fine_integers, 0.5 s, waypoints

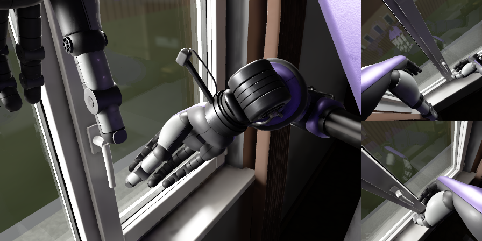R 659 -126 1246, 44 67 -60, 60 -71 -36, 58, tips 26 40 218, 37 124 220, 7 124 219, -22 125 213, -48 129 191. L 558 66 1509, 0 1 -100, -100 0 0, 168, tips 26 19 216, 37 -182 218, 7 -183 219, -22 -184 213, -49 -181 180. Camera 207 243 1657, 58 -68 -45, -78 -62 -6
65947,-12601,124621,-22947,-6233,-8899,5826,2647,3956,21789,3660,12414,21972,720,12391,21938,-2170,12536,21278,-4793,12898,19119,55804,6623,150933,-22227,22185,98,16800,2642,1864,21616,3681,-18238,21830,699,-18298,21924,-2188,-18397,21275,-4901,-18080,17999

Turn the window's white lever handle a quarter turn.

67290,-10709,124511,-25146,-4724,-13058,5876,2648,3919,21817,3656,12393,21993,717,12450,21904,-2171,12538,21282,-4787,12886,19118,55786,6596,151013,-22219,22190,30,16800,2642,1864,21616,3681,-18239,21830,699,-18299,21924,-2188,-18397,21275,-4901,-18080,17998
